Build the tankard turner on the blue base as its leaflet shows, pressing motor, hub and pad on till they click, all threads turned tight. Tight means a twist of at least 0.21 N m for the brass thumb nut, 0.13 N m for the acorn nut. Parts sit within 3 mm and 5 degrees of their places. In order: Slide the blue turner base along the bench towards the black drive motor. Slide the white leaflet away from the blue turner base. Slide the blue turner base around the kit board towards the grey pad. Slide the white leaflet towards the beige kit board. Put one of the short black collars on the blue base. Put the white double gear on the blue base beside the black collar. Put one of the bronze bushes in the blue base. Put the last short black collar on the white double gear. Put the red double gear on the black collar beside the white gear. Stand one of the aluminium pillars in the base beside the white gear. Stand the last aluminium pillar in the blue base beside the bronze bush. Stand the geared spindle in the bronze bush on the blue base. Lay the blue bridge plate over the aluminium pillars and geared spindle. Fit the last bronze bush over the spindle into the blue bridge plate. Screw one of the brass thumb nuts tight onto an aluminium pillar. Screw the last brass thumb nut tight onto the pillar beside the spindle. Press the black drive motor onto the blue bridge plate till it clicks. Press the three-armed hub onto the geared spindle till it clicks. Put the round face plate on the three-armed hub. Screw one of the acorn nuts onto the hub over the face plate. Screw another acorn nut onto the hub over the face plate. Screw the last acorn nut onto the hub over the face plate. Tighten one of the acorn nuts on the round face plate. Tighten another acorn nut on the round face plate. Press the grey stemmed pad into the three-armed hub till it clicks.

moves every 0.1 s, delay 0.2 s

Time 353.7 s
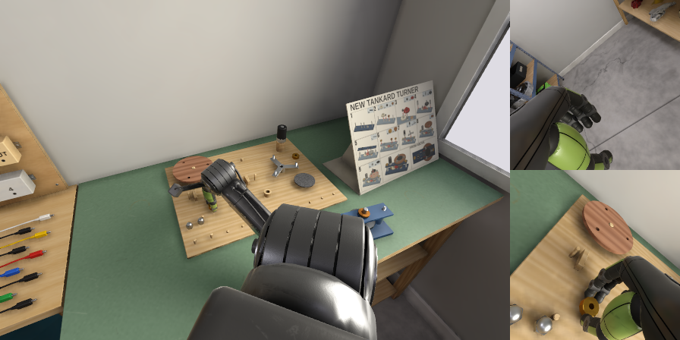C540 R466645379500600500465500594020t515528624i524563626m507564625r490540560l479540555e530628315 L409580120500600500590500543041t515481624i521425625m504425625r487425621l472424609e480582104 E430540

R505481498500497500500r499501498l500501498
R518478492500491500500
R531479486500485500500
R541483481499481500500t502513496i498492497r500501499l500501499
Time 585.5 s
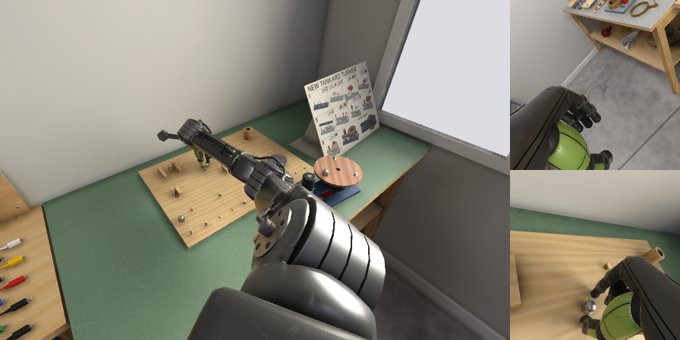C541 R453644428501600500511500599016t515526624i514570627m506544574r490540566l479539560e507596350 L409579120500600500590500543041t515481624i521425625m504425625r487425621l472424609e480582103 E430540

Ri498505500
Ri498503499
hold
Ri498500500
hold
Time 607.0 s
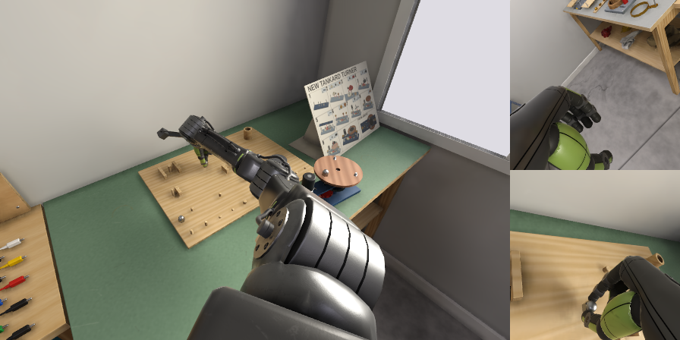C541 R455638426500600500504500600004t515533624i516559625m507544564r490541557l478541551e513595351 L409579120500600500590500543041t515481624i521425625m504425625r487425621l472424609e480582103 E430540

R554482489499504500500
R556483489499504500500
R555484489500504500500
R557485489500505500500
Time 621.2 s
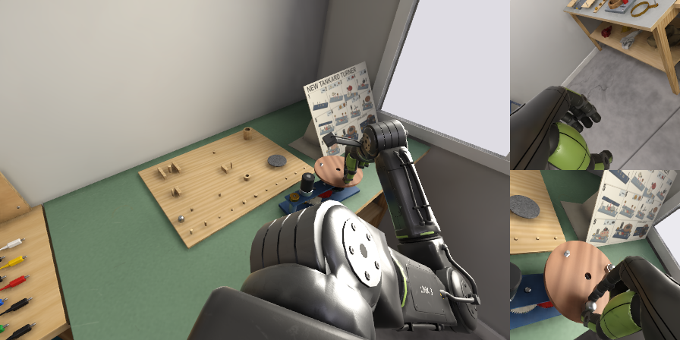C540 R568619384499600500518501598004t517532624i516559625m507545563r490543556l478542551e574607296 L408579120500600500590500543041t515481624i521425625m504425625r487425621l472424609e479582104 E430540

R514500517
R510500519
R507500520
R503500522
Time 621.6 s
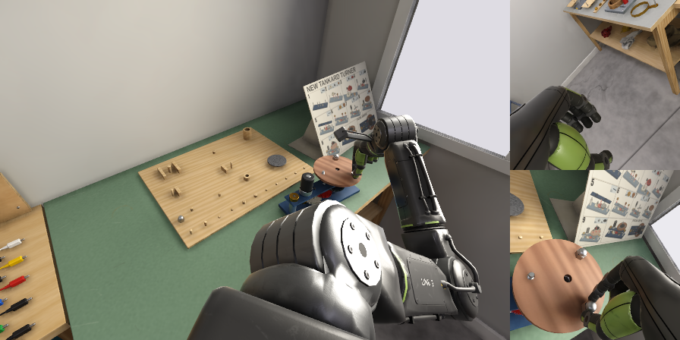C540 R574619391499600499518501598004t516532624i516559625m507545563r490543556l478542551e575604300 L408579120500600500590500543041t515481624i521425625m504425625r487425621l472424609e479582104 E430540

R499501522
R495500521
R492500521
R488500519
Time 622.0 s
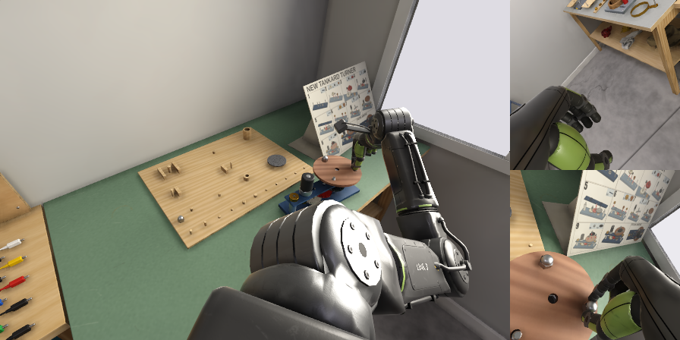C540 R575620400499600499517501598004t515533624i516559625m507545563r490543556l478542551e574602308 L408579120500600500590500543041t515481624i521425625m504425625r487425621l472424609e479582104 E430540

R486500517
R483500514
R481500511
R479500508
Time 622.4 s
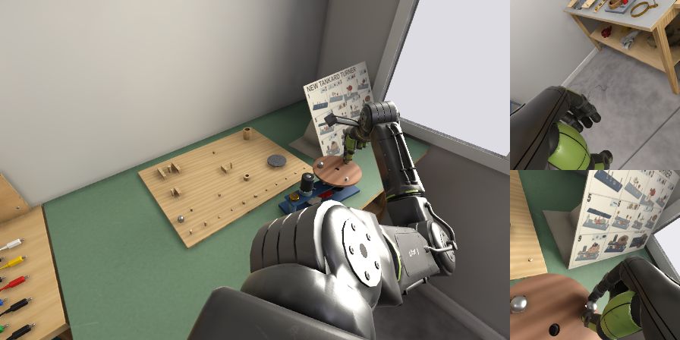C540 R569620407499600499517501598004t516533624i516559625m507545563r490543556l478542551e572600314 L408579120500600500590500543041t515481624i521425625m504425625r487425621l472424609e479582103 E430540

R479500505
R479500501
R481500498
R485500496
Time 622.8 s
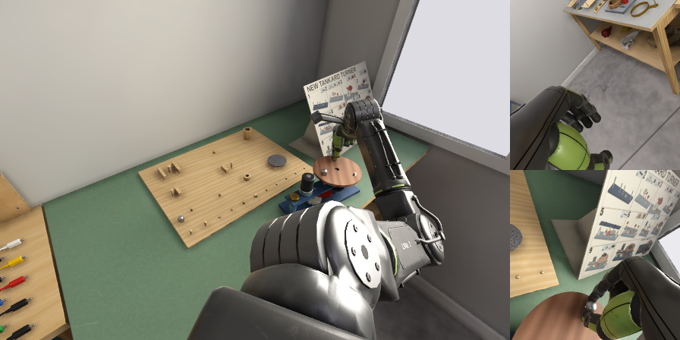C540 R561620409499600499517501598004t516532624i516559625m507545563r490543556l478542551e570601317 L408579120500600500590501543041t515481624i521425625m504425625r487425621l472424609e479582103 E430540

R489500496
hold
hold
R499500500t503517494i502485495
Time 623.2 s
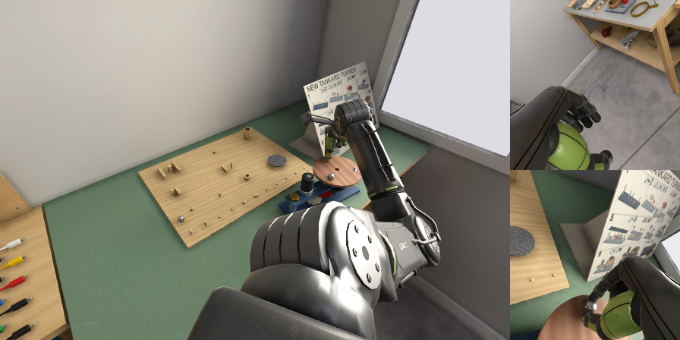C540 R556620408499600500518500598004t516533624i516559625m507545563r490543556l478542551e569602317 L409579120500600500590501543041t515481624i521425625m504425625r487425621l472424609e479582103 E430540

hold
R498500500
R495500498
R492500496
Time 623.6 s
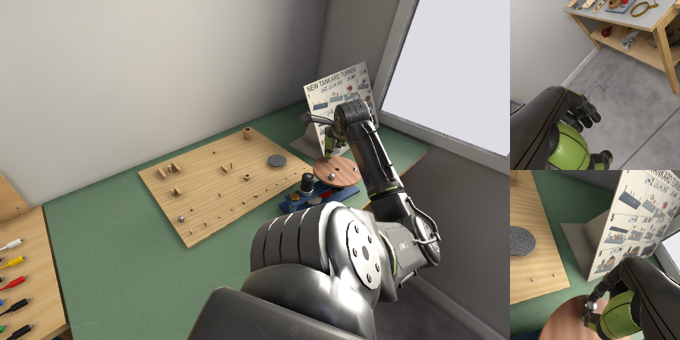C540 R556620408499600500518501598004t516533624i516560626m507545563r490543556l478542551e569602317 L409579120500600500590501543041t515481624i521425625m504425625r487425621l472424609e479582103 E430540

R488500493
R486500489
R487499485
R488500482
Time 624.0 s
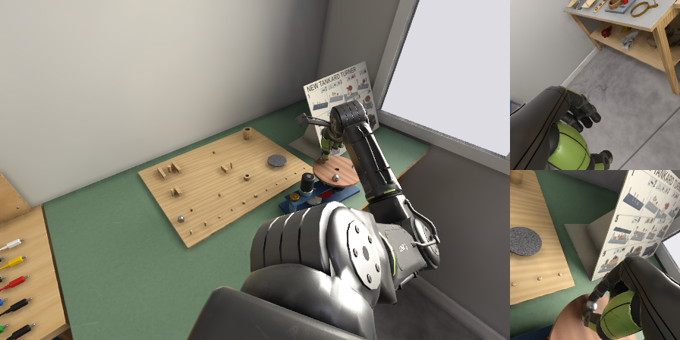C540 R552620404500600500518500598004t516533624i516560626m507545563r490543556l478542551e569603315 L408579120500600500590501543041t515481624i521425625m504425625r487425621l472424609e479582103 E430540

R492500481
R495500480
R499500479
R503499479e507502482
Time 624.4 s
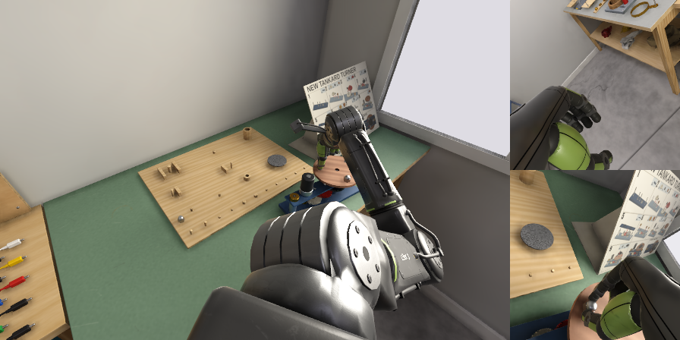C540 R549620396499600500518500598004t516533624i516560626m507545563r490543556l478542551e569606310 L409579120500600500590501543041t515481624i521425625m504425625r487425621l472424609e479582103 E430540

R507499481
R510500482
R512500484t501516495i503483494
R515500487
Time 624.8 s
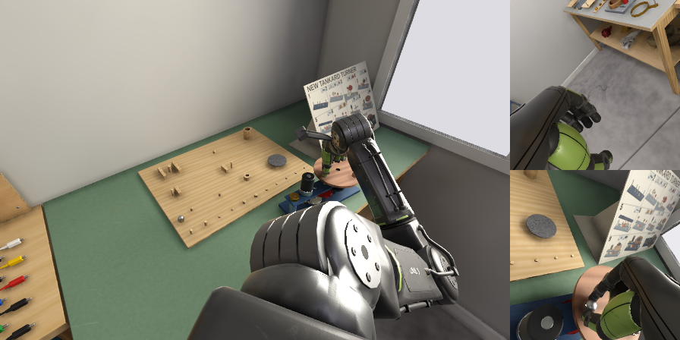C540 R552619388499600500518500598004t516533624i516560626m507545563r490543556l478542551e572607302 L409579120500600500590501543041t515481624i521425625m504425625r487425621l472424609e479582103 E430540

R518500491
R520500493
R520501497
R520501501
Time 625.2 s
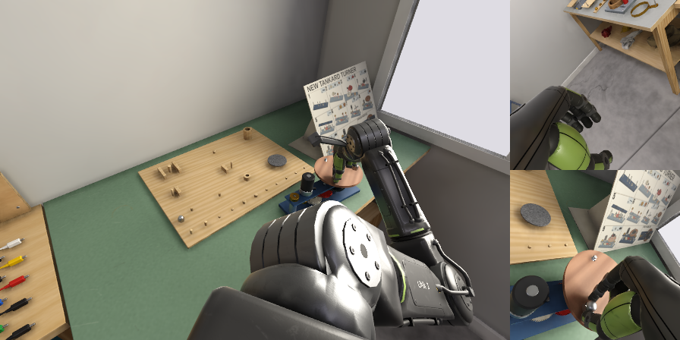C540 R560619383499600500517500598004t515533624i516559626m507545562r490543556l478542551e574607296 L409579120500600500590500543041t515481624i521425625m504425625r487425621l472424609e479582104 E430540

R520500505
R519500509
R517500513
R515501515
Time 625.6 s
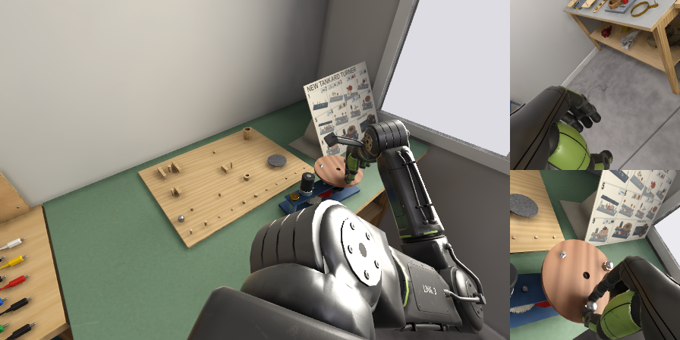C540 R568619385499600499517501598004t515533624i516559626m507545562r490543556l478542551e575606295 L408579120500600500590500543041t515481624i521425625m504425625r487425621l472424609e479582104 E430540

R512501517
R509500520
R506500522
R502500522t504517494i502485494
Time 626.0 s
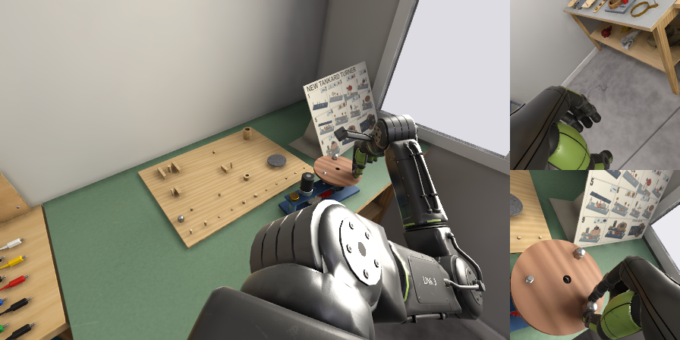C540 R574620392499600499517501598004t514533624i516559626m507545562r490543556l478542551e576603301 L408579120500600500590500543041t515481624i521425625m504425625r487425621l472424609e479582104 E430540

R498500522
R494500521
R491500520
R488500519
